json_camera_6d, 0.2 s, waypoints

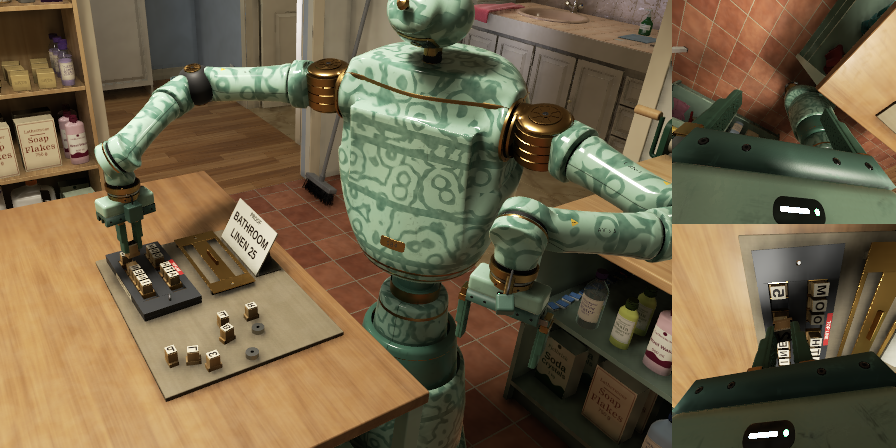R -446 45 1320, -4 87 49, 72 -32 62, 20. L 253 188 954, -4 87 49, -83 -31 47, 110. Base. Camera 799, 4 -87 -49
{"right": {"position": [-0.446, 0.045, 1.320], "rotation": [-0.695, -0.379, 0.611, 0.718, -0.317, 0.620], "gripper": 0.020}, "left": {"position": [0.253, 0.188, 0.954], "rotation": [-0.562, 0.382, -0.734, -0.826, -0.307, 0.473], "gripper": 0.110}, "base": [0.000, 0.000, 0.000]}

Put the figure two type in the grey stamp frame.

{"right": {"position": [-0.462, 0.047, 1.336], "rotation": [-0.574, -0.423, 0.701, 0.818, -0.255, 0.516], "gripper": 0.009}, "left": {"position": [0.253, 0.188, 0.954], "rotation": [-0.562, 0.382, -0.734, -0.826, -0.306, 0.473], "gripper": 0.110}, "base": [0.000, 0.000, 0.001]}
